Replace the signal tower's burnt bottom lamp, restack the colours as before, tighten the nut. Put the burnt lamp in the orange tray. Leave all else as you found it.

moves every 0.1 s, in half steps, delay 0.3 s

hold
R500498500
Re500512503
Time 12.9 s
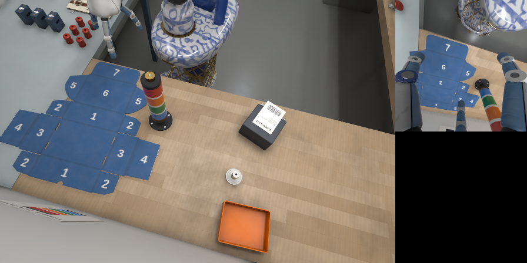C566 R439625388501600500589499454142t500418647i571541647m429541647e482545456

Re502522504
Re503528506
Re502524504
R500502500
hold
R500500500
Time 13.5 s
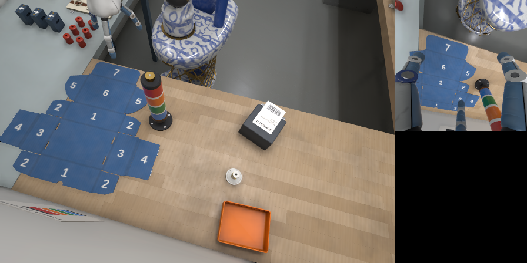C566 R439625388501600500589499454142t500418647i571541647m429541647e482548457

hold
hold
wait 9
R499494499500514500500t500501500i499500500m501500500
R497488497500530500500t500507500i494497500m506497500
R497484494500550500500t500512500i490494500m510494500
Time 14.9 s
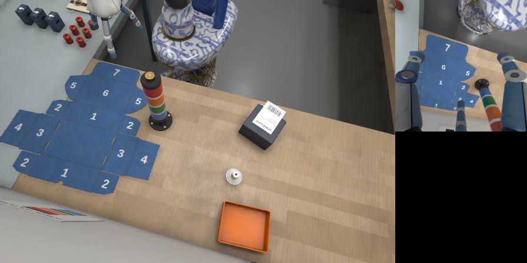C566 R439625388501600500589499454142t500418647i571541647m429541647e482550457

R497480494500568500500t500511500i491494500m509494500
R495472490500576500500t500509499i491495499m509495499
R495468490500578500500t500506500i491495500m509495500
R494468489499580501500t500505500i490495500m510495500
R493468490499580501500t500505500i490494500m510494500
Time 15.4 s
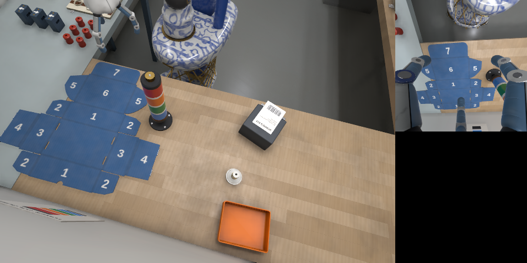C566 R438621387501600500562499422123t500431647i560535647m440535647e482550456

R493466490500578500500t500507500i490494500m510494500
R494466489500578500500t500508500i490494500m510494500
R495466490500578500500t500508500i490494498m510494498
R495468490500580500500t500508500i490494494m510494494
R494468489499580499500t500508500i490494490m510494490
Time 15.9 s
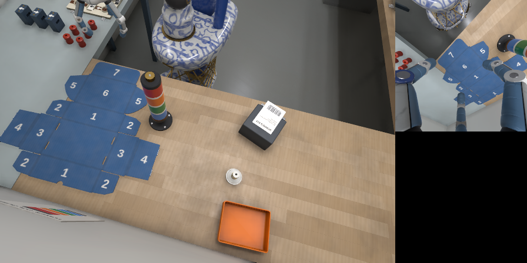C566 R437612384500600500495500400093t500441647i545526647m455526647e481550454

R494470489497578500500t500508500i489494488m511494488
R496474493499578501500t500511495i490494492m510494492
R497478494500576500500t500512491i492495496m508496496
R497484494500560500500t500511488i498499498m502499498
R498488496500540500500t500512490i498499499m502499499
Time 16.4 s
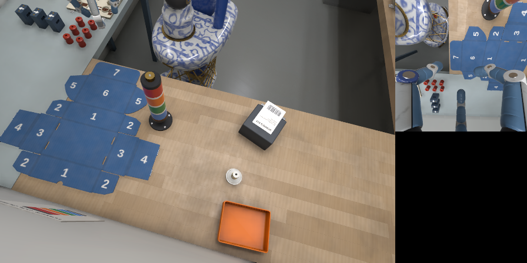C566 R435604382500600499430499429058t500454647i528516635m472516635e479550451

R499494499500520500500t500509495
Rt500506500i497498499m503498499
R500500500t500504501i487492493m513492493
Rt500496500i500500501m500499500
Rt500501499i503502502m497502502
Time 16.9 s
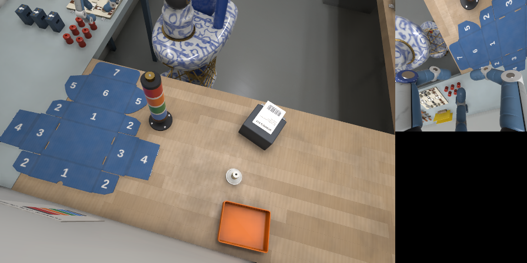C566 R435601381500600500408500462038t500472633i523513632m477513632e479551449

Rt500501499 B500504500
B499510500
B499517500
B498524500
B498530500
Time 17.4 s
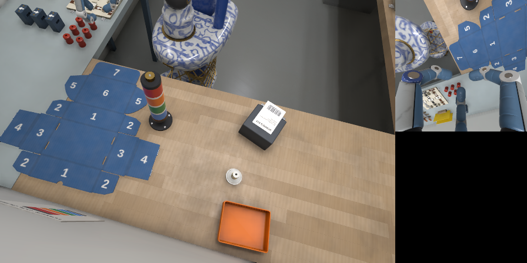C566 R436601380500600500408500462035t500474633i521512632m479513632e479551449

B497536500
B497541501
B497546501
B497549500
B496551500
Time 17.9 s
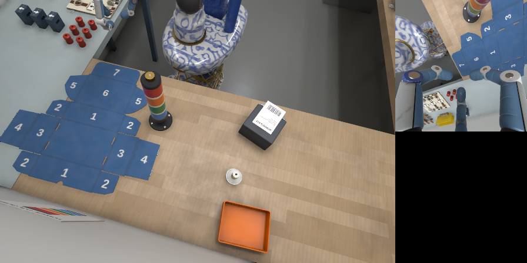C566 R450601374500600500408500462035t500474633i522513632m478513632e491551443

B496553500
B496553500
B496552500
B496551501
B497548501
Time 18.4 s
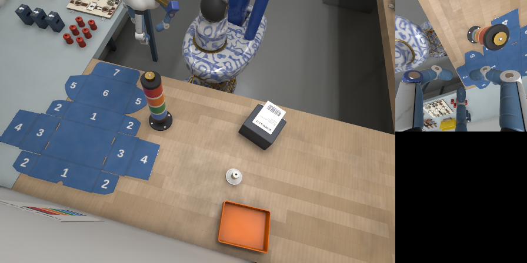C566 R475601363500600500408500461035t500474633i522513632m478513632e515551433

B497544500
B497540500
B497535500
B498529500
B499522500
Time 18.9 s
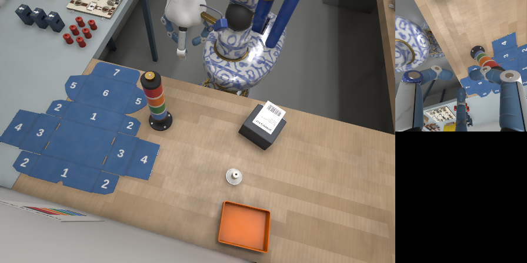C566 R498601353500600500408500461035t500474633i522513632m478513632e540551422

B499516500
B499509500
hold
hold
hold
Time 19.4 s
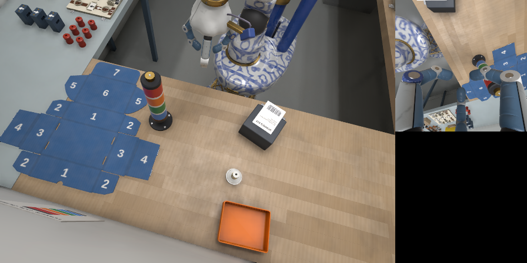C566 R510601348500600500408500461035t500474633i522513632m478513632e553551417

hold
R494500497500512500500
R487500496500528500500
R480500495500550500500
R473500494500568500500
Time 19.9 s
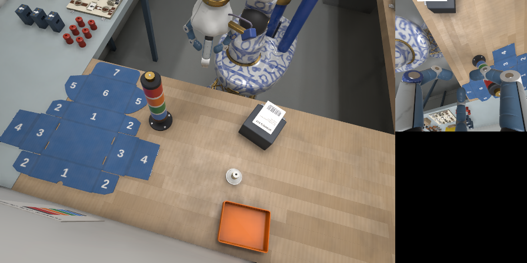C566 R510601348500600500407500462035t500474633i522513632m478513632e553551416

R466500493499576501500
R462502491499576501500
R457502490499576501500
R453502489500576500500
R454502487500576500500
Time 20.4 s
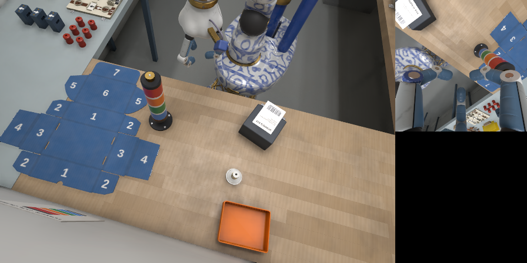C566 R503601346500600500401500515035t500474633i522513632m478513632e551552412

R454500487499576501500
R454500490499578501500
R454502490499578501500
R454502487499576501500
R454502487499576501500
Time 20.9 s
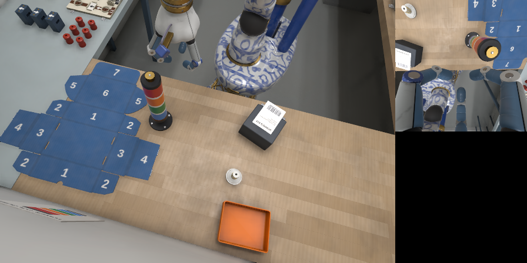C566 R491601343500600500435500576035t500474633i522513632m478513632e545554403

R457500490499576501500
R462500491499576501500
R469500493499578501500
R473502494500574500500
R480502495500558500500
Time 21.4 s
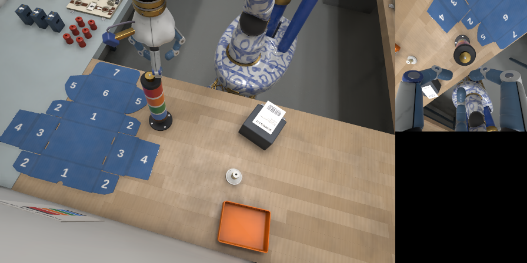C566 R479602340500600500500500600035t500474633i522513632m478513632e538559394

R487500496500538500500
R494498497499520501500
hold
R500500500
hold
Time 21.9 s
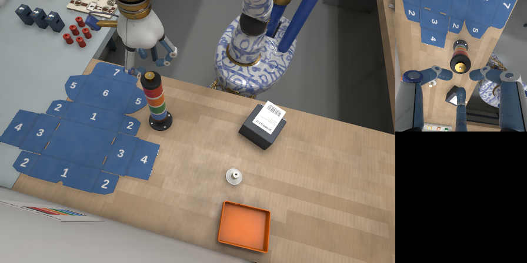C566 R474602338500600500550500587035t500474633i522513632m478513632e533564389

R500502500
R500516500
R499532499
R497546500
R497552500
R500544500
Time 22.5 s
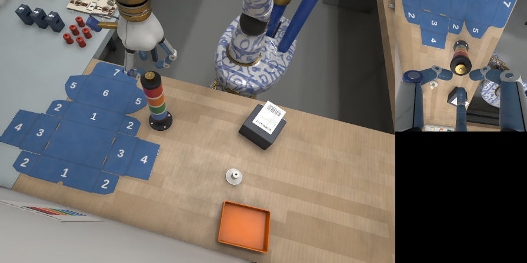C566 R473605338500600500551500586035t500474633i522513632m478513632e534563389

R500530500
R500514500
hold
R500502500
hold
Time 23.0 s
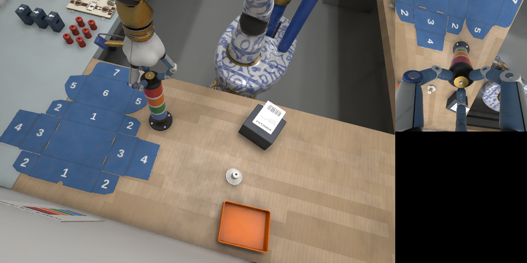C566 R473615338500600500551500586035t500474633i522513632m478513632e536562390

Rt500504500i498499500m502499500
R499502499500498500500t500506500i496498500m504498500
R497502500501496499500
R496502499501494499500t500503500i496498500m504498500
R496502499500494500500t500502500i496498500m503498500
Rt500502501i496497501m503498501
R500502500501496501500t500503501i501500501m499500501
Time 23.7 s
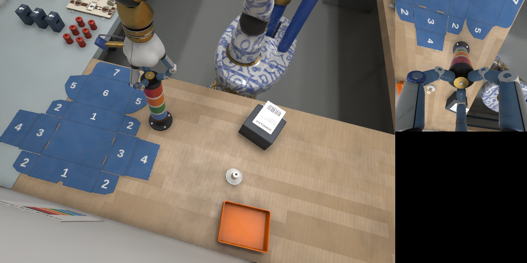C566 R473615338500600500549500587027t500480632i519511632m481511632e536562390

R500502500501494501500t500502498i496497497m505497497
R500502500500488500500t500510492i485491488m515491488
R500502500500468500500t500516487i477486478m524487479
R499500499500448500500t500518487i476485478m525486478
R500500500501438499500m526487478
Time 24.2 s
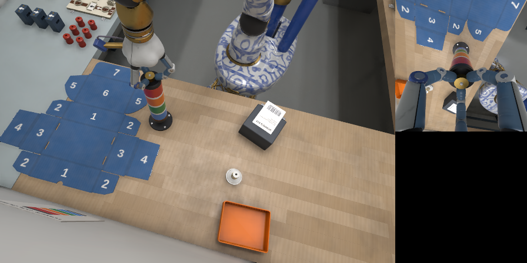C566 R473615338500600500545500589022t500482633i516510633m483510632e536562390

R500500500501436499500m527488478
R501500499500436500500t500518486m528489477
R501500499500436500500
R500500500501436501500
R499500499501440501500
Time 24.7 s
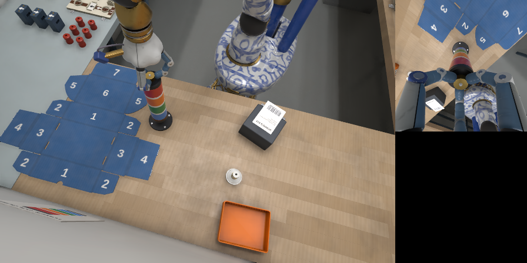C566 R472615338500600500503500600021t500482632i513511632m481507632e534562391

R499500499500462500500
hold
hold
hold
R499500499500482500500t500515489i479488481m522489482
